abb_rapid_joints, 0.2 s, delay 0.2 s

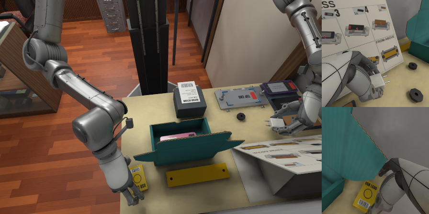R joints 29 33 -42 88 26 -54 45, 697 -193 857, 0 18 -98, 100 9 1, 104, tips 9 -10 133, 26 112 135, 7 113 135, -11 44 71. L joints 22 52 -29 84 88 -47 -6, 627 361 865, -14 -45 -88, -94 33 -2, 36, tips 14 -25 134, 26 -77 135, 6 -77 135, -11 -46 61. Torso joints 850. Base. Camera 810 -116 1423, -54 10 -84, 22 98 -2
T_ROB_R: MoveAbsJ [29.3,32.6,-41.9,88.0,25.7,-53.6,45.4], vmax, fine, tool0;
T_ROB_R: g_MoveTo 103.7;
T_ROB_R: Set_thumb [8.8,-9.8,132.9];
T_ROB_R: Set_index [25.6,112.2,134.7];
T_ROB_R: Set_middle [7.1,112.8,135.2];
T_ROB_R: Set_ring [-10.8,43.6,71.1];
T_ROB_L: MoveAbsJ [21.7,52.4,-28.6,83.9,88.4,-47.0,-6.0], vmax, fine, tool0;
T_ROB_L: g_MoveTo 35.8;
T_ROB_L: Set_thumb [14.4,-25.1,134.1];
T_ROB_L: Set_index [25.8,-77.1,135.4];
T_ROB_L: Set_middle [6.4,-77.1,135.3];
T_ROB_L: Set_ring [-11.3,-46.3,60.5];
Set_torso [850.1];
Set_base [0.0,0.0,0.0];

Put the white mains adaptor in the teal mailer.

T_ROB_R: MoveAbsJ [29.2,32.4,-41.9,88.0,25.3,-53.7,45.6], vmax, fine, tool0;
T_ROB_R: Set_thumb [8.3,-9.9,132.9];
T_ROB_R: Set_index [25.6,112.3,134.6];
T_ROB_R: Set_middle [7.0,112.9,135.2];
T_ROB_R: Set_ring [-10.9,43.0,71.7];
T_ROB_L: g_MoveTo 20.9;
T_ROB_L: Set_thumb [13.4,-36.2,131.3];
T_ROB_L: Set_index [24.6,-71.1,134.4];
T_ROB_L: Set_middle [6.2,-72.1,134.0];
T_ROB_L: Set_ring [-11.3,-46.4,60.6];
Set_base [0.0,0.1,0.0];
